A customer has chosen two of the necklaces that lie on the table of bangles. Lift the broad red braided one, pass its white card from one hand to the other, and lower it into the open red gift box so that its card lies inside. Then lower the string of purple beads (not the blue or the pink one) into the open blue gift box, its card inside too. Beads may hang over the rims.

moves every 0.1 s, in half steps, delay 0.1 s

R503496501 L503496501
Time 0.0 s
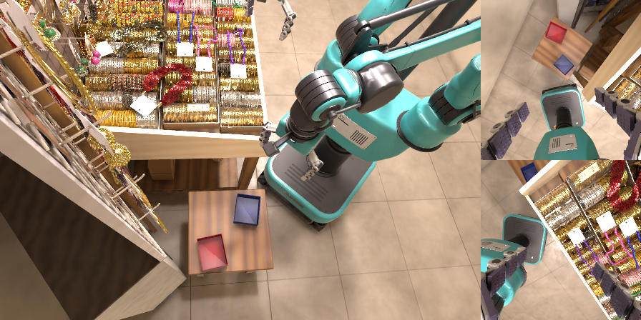C565 R534648425500600500425500566116e640578442 L544660324500600500425500566116e642583364

R497500497499500503500
R485504491497498503494
R462512480495496509500
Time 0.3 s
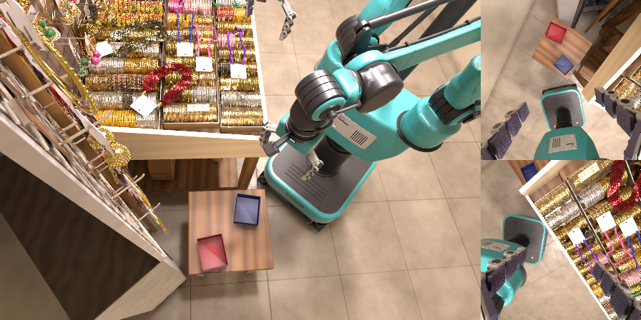C565 R534648425500600500425500566116e640578442 L544660324500600500425500566116e642583364

R437518468491492515488
R414526456490490520500 L502498499
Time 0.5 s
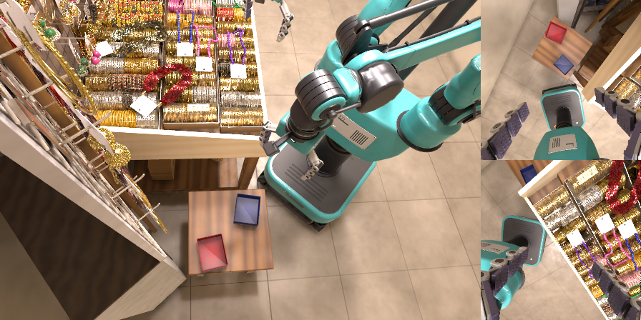C565 R532649424499600499424500565110e638577442 L544660324500600500425500566116e642583364

R397532449487490524495
R388536444484488527500
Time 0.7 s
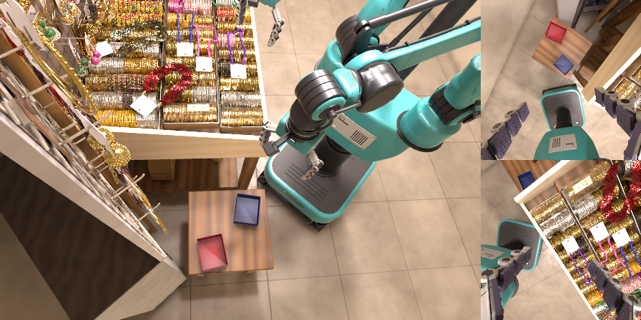C565 R525651420494600496422498563104e634576442 L543660324500600500425500566116e642584364

R383538442482488528494
R383538442482488528500
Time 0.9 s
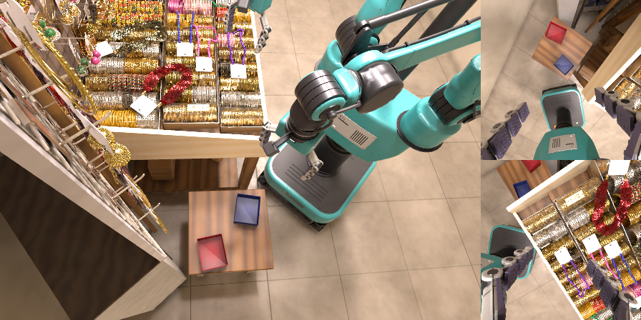C565 R516654416487599492421495561099e628575441 L543660324500600500425500566116e642584364

R380536441485488529495
R380536441485488529500
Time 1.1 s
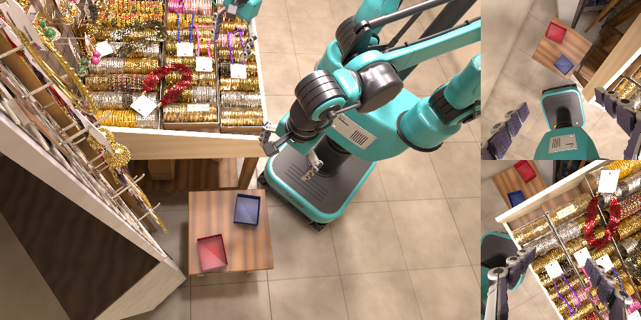C565 R506658411481597487419492558092e621574440 L543660324500600500425500566116e642583364

R380536441485488529495
R383536442482488528500
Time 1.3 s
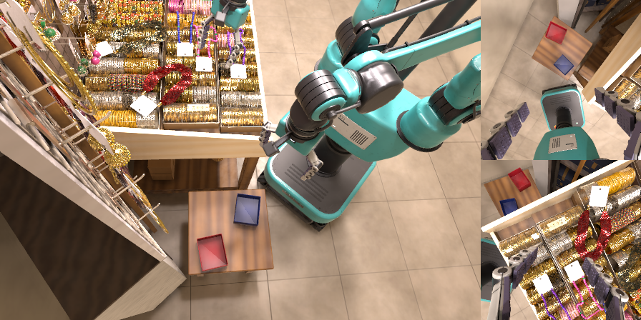C565 R496661406474595482418488556087e614573438 L543660324500600500425500566116e642583364

R383536442482488528496
R383536442484488527500
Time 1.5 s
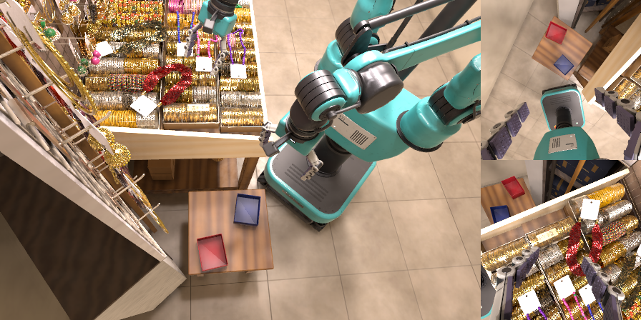C565 R487664402468592477417485554082e606574437 L543660324500600500425500566116e642583364

R384536444486488526497
R389534446489490523500
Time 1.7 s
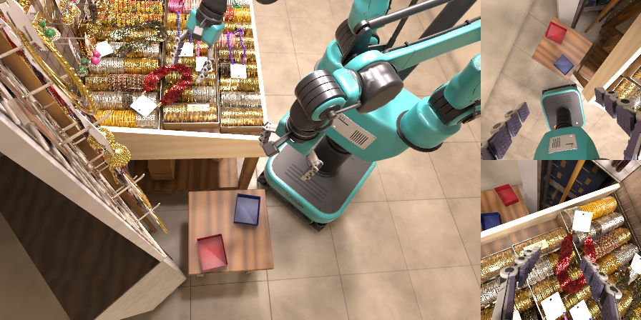C565 R477668397462588471417481552077e598575435 L543660324500600500425500566116e642583364

R397530449490492520500
R414524458491494515500
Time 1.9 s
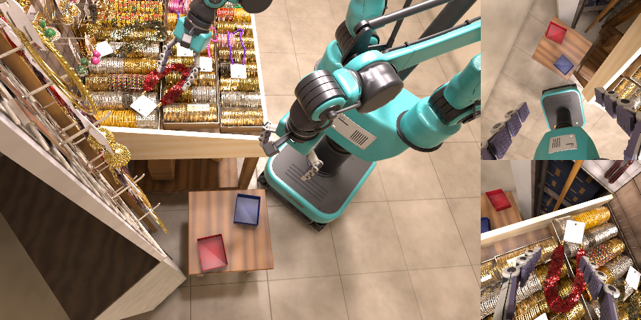C565 R467671392458584467416477550074e590577433 L543660324500600500425500566116e642583364

R437516468492496512500
R461510483
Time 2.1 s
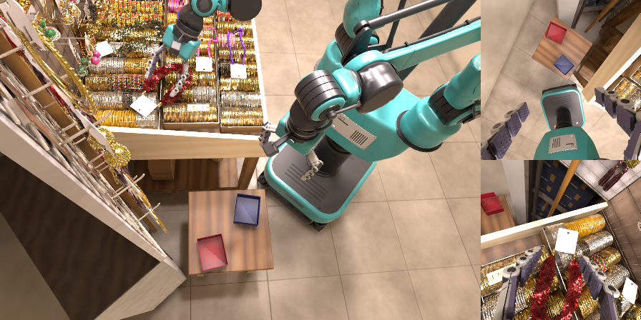C565 R459673388455582464416475549074e582579431 L543660324500600500425500566116e642583364

R482502491
hold
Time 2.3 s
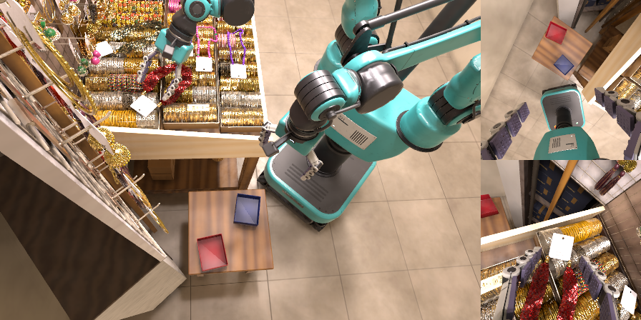C565 R455675386453580463417474548074e579581430 L543660324500600500425500566116e642583364

hold
hold
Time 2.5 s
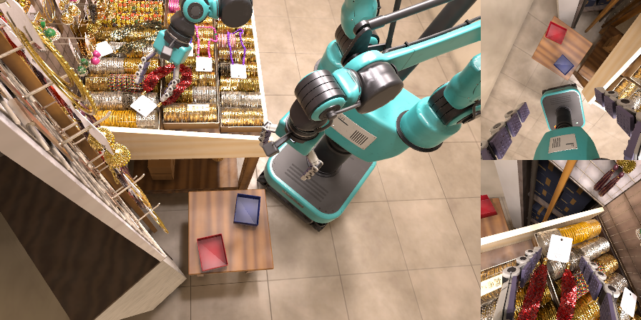C565 R454675386452579462417473549074e578581430 L544660324500600500425500566116e642583364

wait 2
R503494501
R504492500
hold
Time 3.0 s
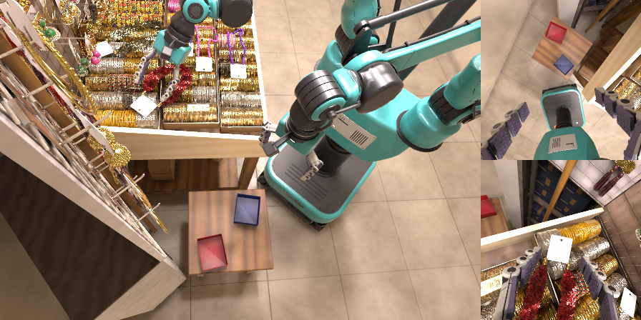C565 R454675386452579462417473549074e578581430 L543660324500600500425500566116e642583364

hold
hold
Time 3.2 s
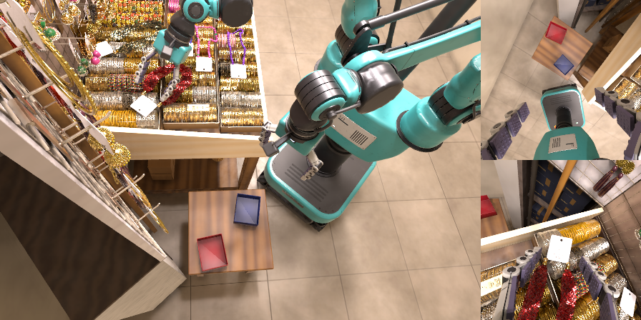C565 R454675386452579462417473549074e578581430 L543660324500600500425500566116e642583364

R500506500
R495520498499498503500
R488540497
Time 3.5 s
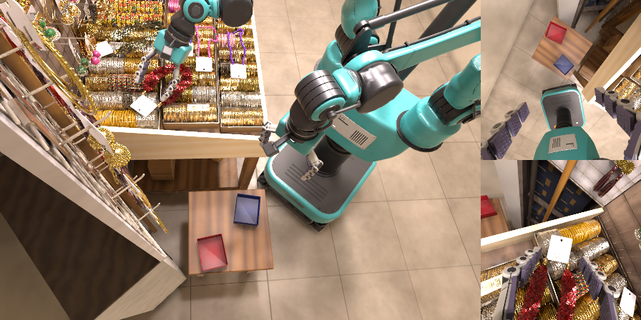C565 R454675386452579462417473549074e578581430 L543660324500600500425500566116e642583364

R480552496
R480554496501500502500
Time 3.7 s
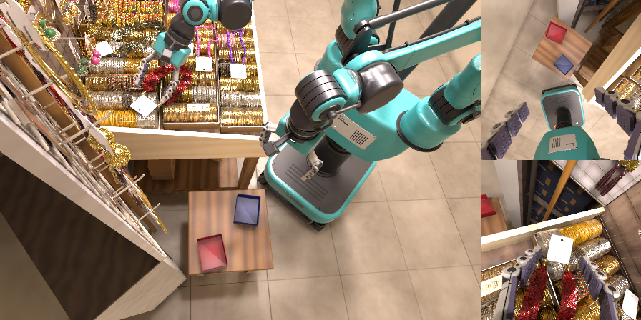C565 R453678385452579462417473548074e576582430 L544660324500600500425500566116e642583364

R483548497
R488536497
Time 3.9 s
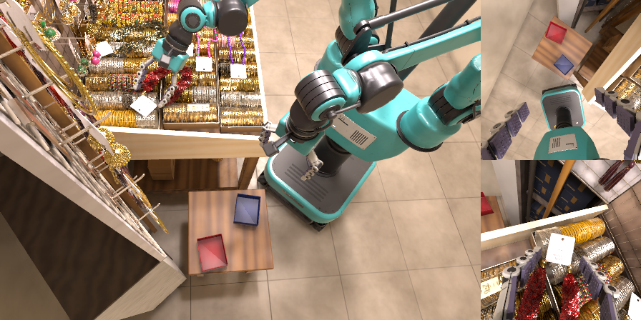C565 R451683385452579461417472548074e572584429 L543660324500600500425500566116e642583364

R493524499
hold
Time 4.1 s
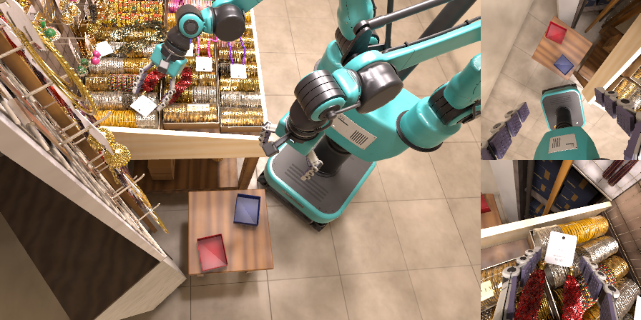C565 R450687385451578462417472548074e569586428 L543660324500600500425500566116e642583364

hold
hold
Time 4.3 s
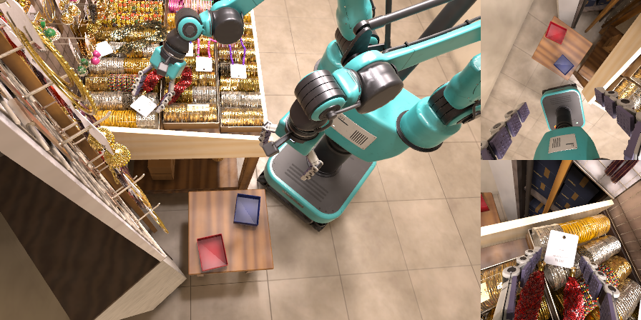C565 R449688385451579462417472548074e568586428 L543660324500600500425500566116e642583364

R502496499500500500460
R502496499500500500460
R502496499500500500460
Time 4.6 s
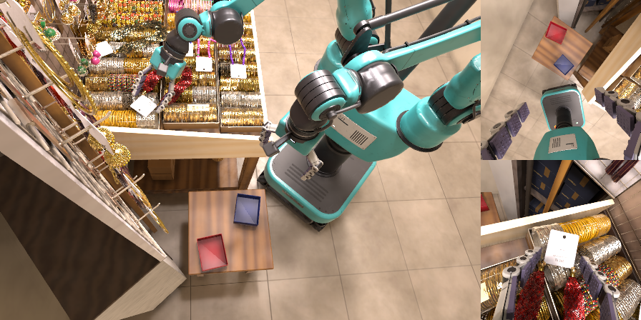C565 R449688385451579462417472548074e568587428 L544660324500600500425500566116e642583364

R503496501500500500460
R503496501500500500460
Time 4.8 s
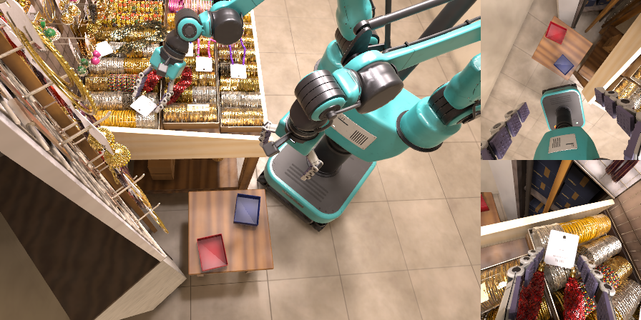C565 R449689385451579462417472548057e568587428 L543660324500600500425500566116e642583364

R503496501500500500490
R503496501500500500490
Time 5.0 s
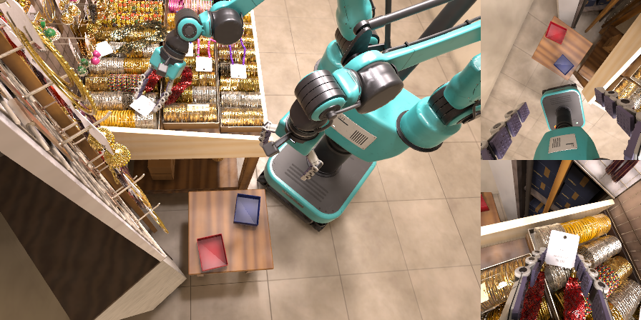C565 R449689385451579462417472548055e568587428 L543660324500600500425500566116e642583364

R503496501500500500490
hold
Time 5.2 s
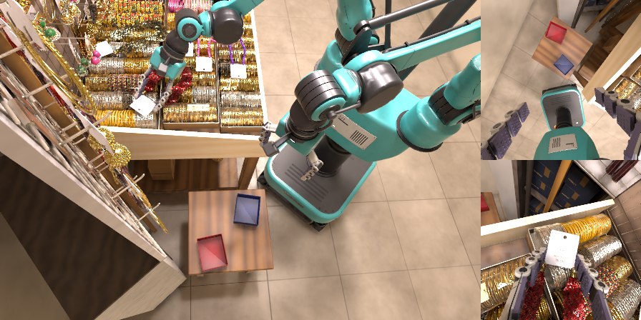C565 R449689385451579462417472548055e568587428 L543660324500600500425500566116e642583364

hold
hold
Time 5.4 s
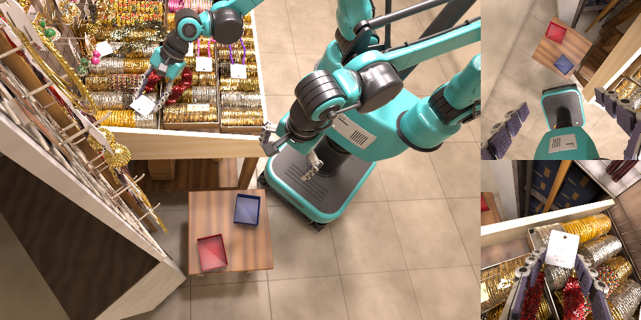C565 R449689385452579462417472548055e568587428 L543660324500600500425500566116e642583364

hold
hold
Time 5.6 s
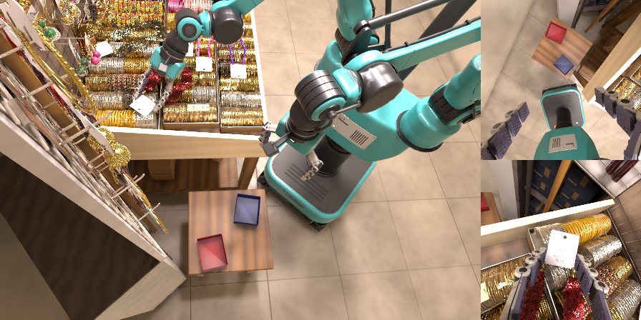C565 R449689385452579462417472548055e568587428 L543660324500600500425500566116e642583364

R504492500 L500494504503502503500
R507486501500498500500 L498490510506504504492
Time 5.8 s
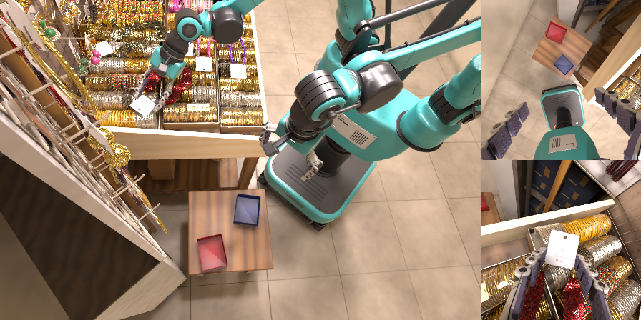C565 R449689385452579462417472548055e568587428 L543660324500600500425500566116e642583364

R512472501497494499500 L492482521510506508500
R516458506497490499500 L488474532517508512482
